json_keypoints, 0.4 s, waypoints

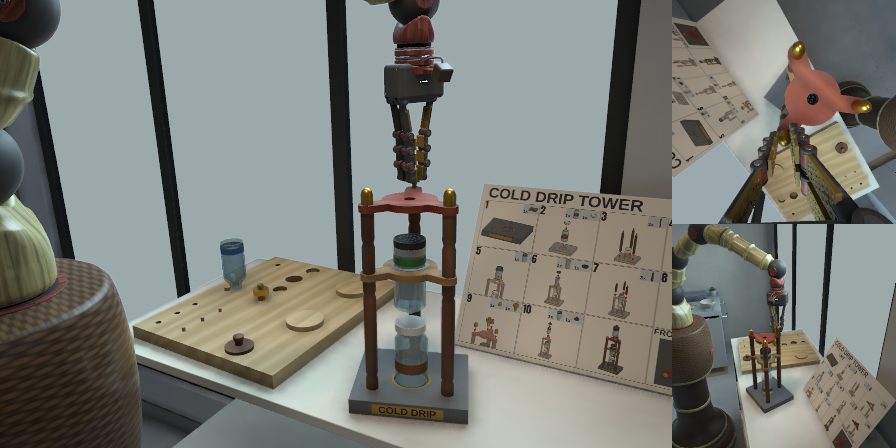R 640 -286 1197, 0 0 -100, -97 25 0, 17. Base. Camera -122 -916 1403, 64 71 -29, 73 -68 -4
{"arm": {"points": [640.6, -286.0, 1316.6, 658.4, -290.9, 1196.5, 622.3, -281.4, 1196.6]}, "base": [0.0, 0.0, 0.000]}

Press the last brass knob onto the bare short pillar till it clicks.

{"arm": {"points": [638.6, -286.1, 1301.3, 652.1, -289.8, 1181.3, 624.9, -282.7, 1181.4]}, "base": [0.2, 0.0, 0.000]}
